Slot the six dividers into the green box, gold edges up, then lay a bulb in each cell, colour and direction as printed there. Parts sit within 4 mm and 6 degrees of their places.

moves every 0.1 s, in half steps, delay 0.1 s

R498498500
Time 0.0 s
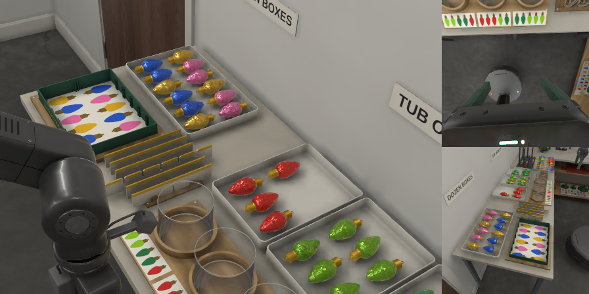C541 R464675361500600500559500420110e392558357

B501502500
B505506499
B510513499
B514520498
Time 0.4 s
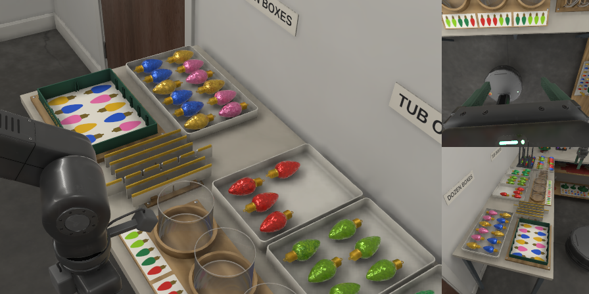C541 R464675362500600500559500419110e393558358

B519526498
B523532497
B527537497
B530541497
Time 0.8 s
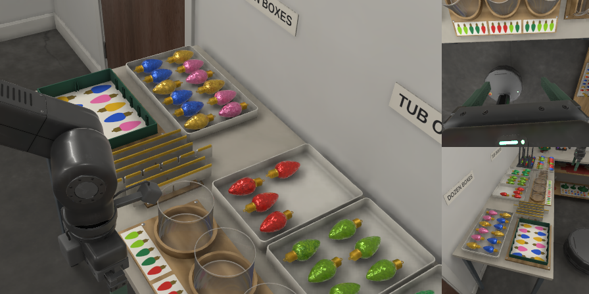C541 R464675377500600500559500419110e392557371

B534545496
B536549495
B538553495
B540555496
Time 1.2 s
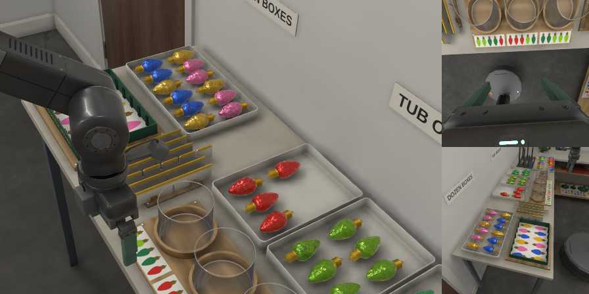C541 R464675400500600500558500418110e393557395

B541556496
B542557495
B542557495
B541556495
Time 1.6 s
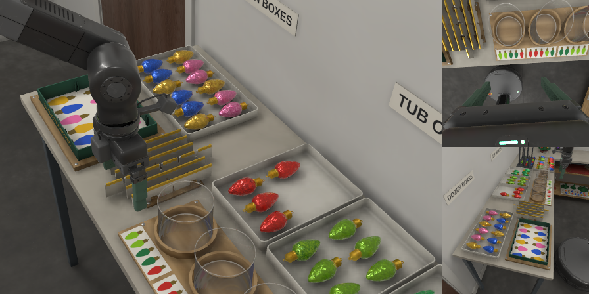C541 R465675429500600500556500417110e394558424

B540555495
B538553495
B536550496
B534546496
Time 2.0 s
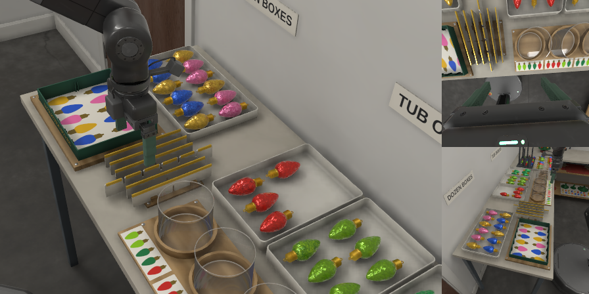C541 R466675457500600500555500417110e395558453

B531541496
B527537497
B523532498
B519526498
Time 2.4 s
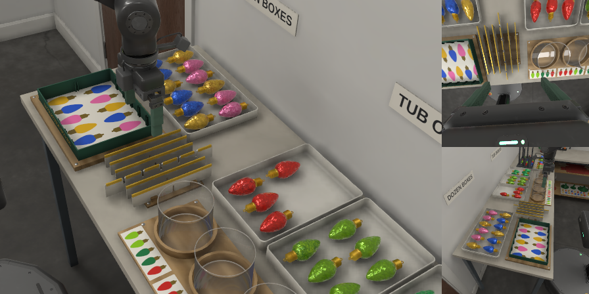C541 R468675478500600500554500416110e396557476

B515520498
B510514499
B505507499
hold
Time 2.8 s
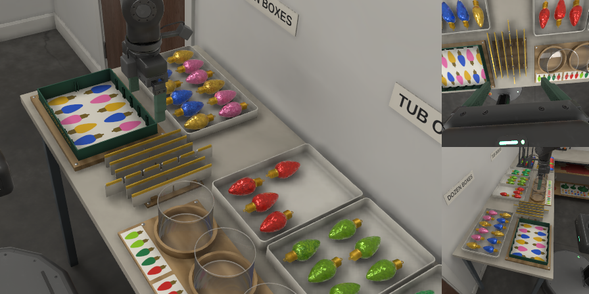C541 R468675487500600500554500416110e397557487

hold
hold
hold
hold
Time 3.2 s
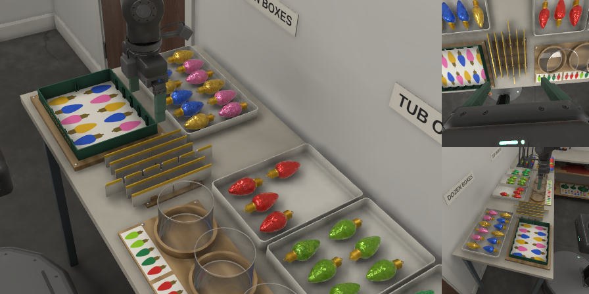C541 R468675486500600500554500416110e397557487

hold
R501518504500500500460
R503542508500500500460
R508562511500500500460
R508572513
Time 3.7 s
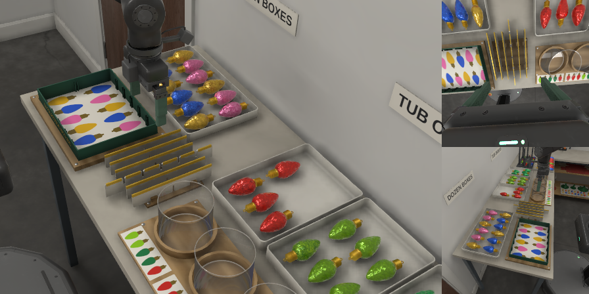C541 R469680487500600500554500416110e400559488

R508578515500500498460
R508578515500500498460
R508576515500500500460
R508576515500500500460
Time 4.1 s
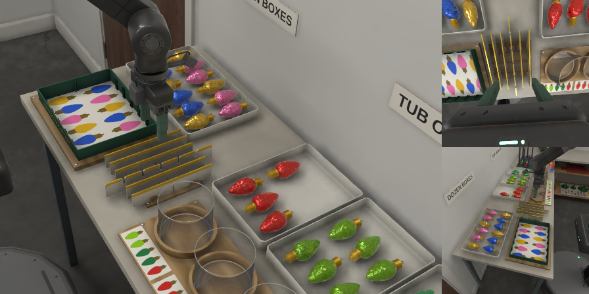C541 R471697491500600500554500416070e413566493

R508576513502498500460
R508570513502498498480
R505552507500500498500
R501534504
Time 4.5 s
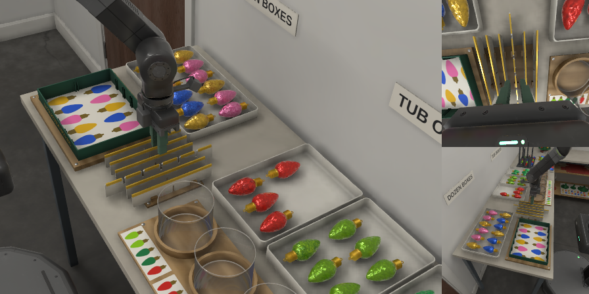C541 R473713494500600500555500416020e425576497

R498518500
R498510500
hold
hold
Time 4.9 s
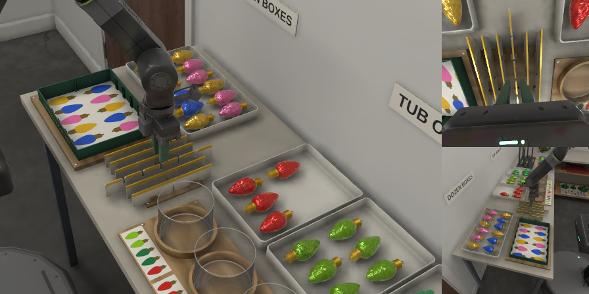C541 R474719494500600500554500416020e428579498

hold
hold
hold
R496496499
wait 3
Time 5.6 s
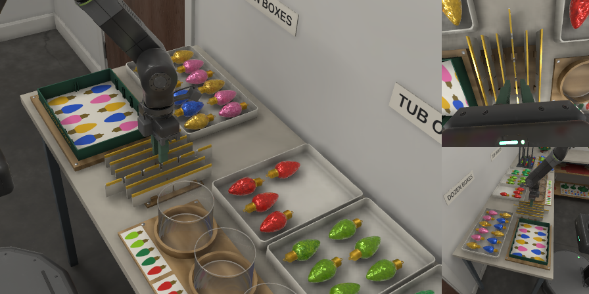C541 R473718494500600500554500416020e428579498

R498514500
R498528498
R498534498
R498532498
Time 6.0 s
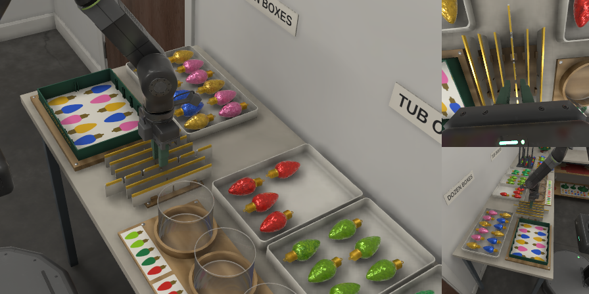C541 R473723494500600500554500416020e430581499

R498528498
R498524498
R498512500
hold
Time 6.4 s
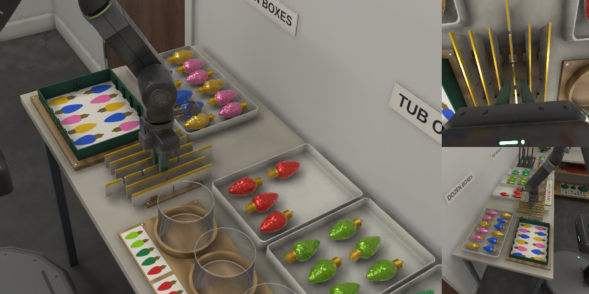C541 R473729494500600500554500416020e434586500

hold
R498498500500500500480
hold
hold
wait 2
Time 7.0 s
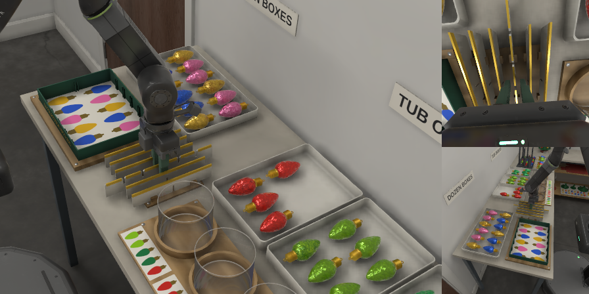C541 R473729494500600500554500416010e435586500

hold
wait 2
R498484500
R498468500
R498450500
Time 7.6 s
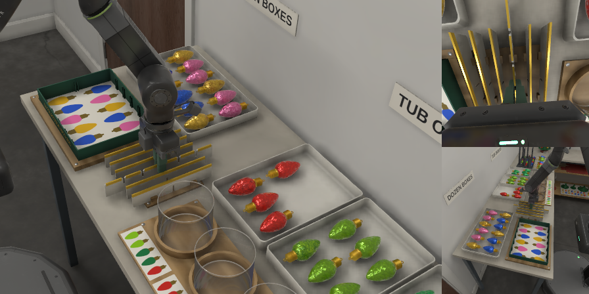C541 R474728494500600500554500416002e434585500

R494438503500498500500
R482440516500486500500
R464448537500470502500
R442464562498448502500
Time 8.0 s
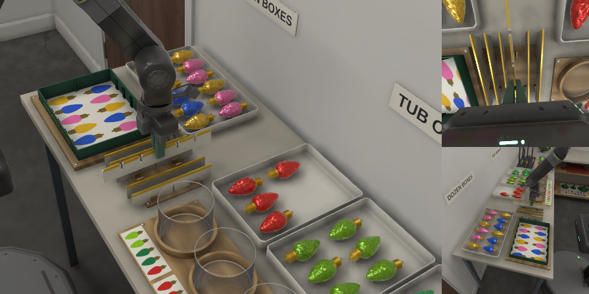C541 R472716495500600500558500419002e426577499

R424478581498432500500
R415490592498424500500
R413494594498420502500
R412498596498418502500
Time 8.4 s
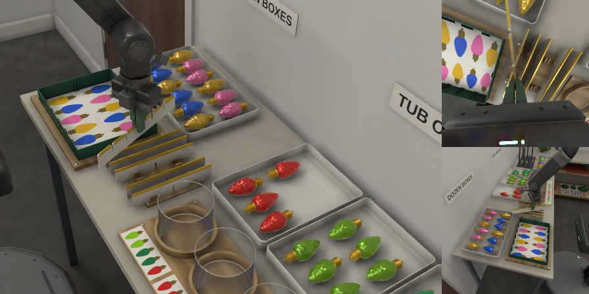C541 R457711511500600498589499454002e413570508

R412500596498420502500
R415500592498422500500
R422502585498428500500
R431506574500436500500
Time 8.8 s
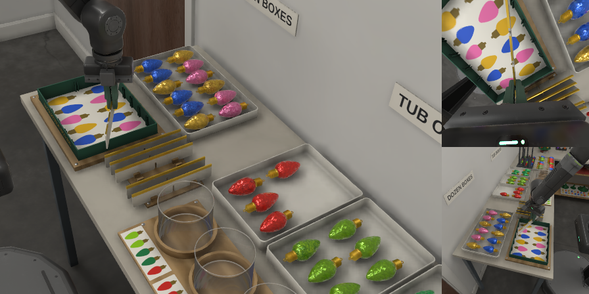C541 R439711532501600495599500513002e401568521

R444510562500446500500
R461516543500462500500
R477522525500478500500
R489516511
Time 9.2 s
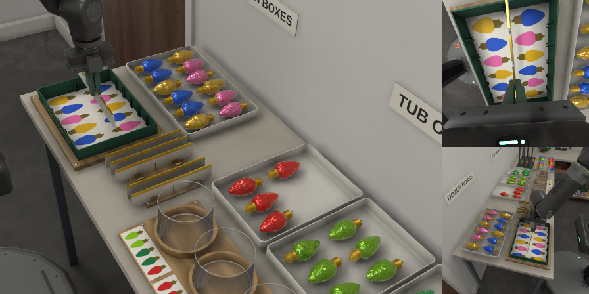C541 R426713546503600495586500551002e392570530

R496504503
hold
hold
hold
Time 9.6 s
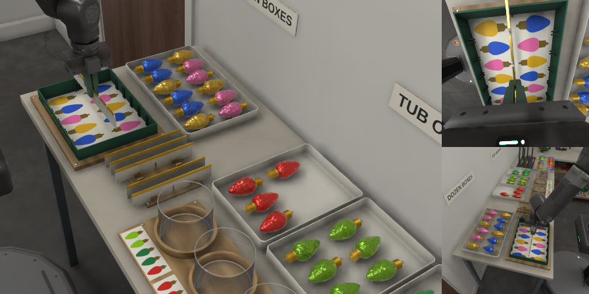C541 R425715547503600495584500554002e392571533

hold
R502498498
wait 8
R500512498
R502524498
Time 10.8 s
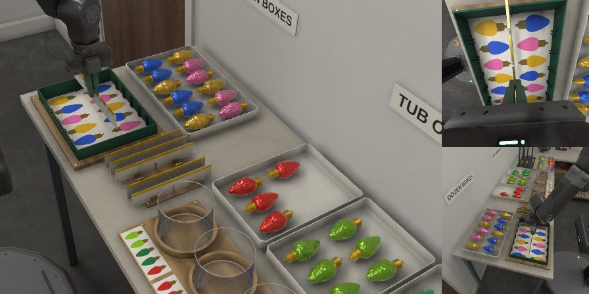C541 R425715547503600495584500554002e393571533

R500524500
R496516503
R496514503502500502500
R498518500504500501500
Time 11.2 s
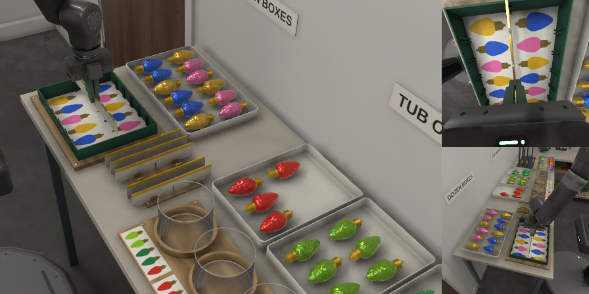C541 R425720548503600495584500554002e395574536

R502524498506500503500
R499528496504500503500
R499526496504500503500
R499524496
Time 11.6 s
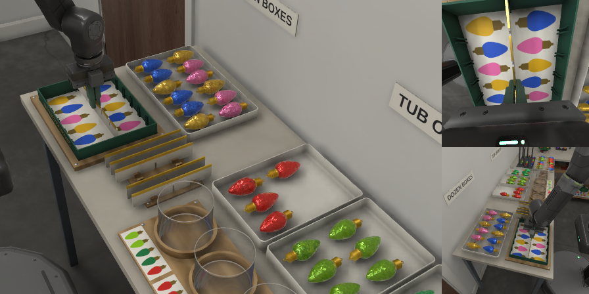C541 R426725548501600499584500554002e398578539

R500520498
R498514498
hold
hold
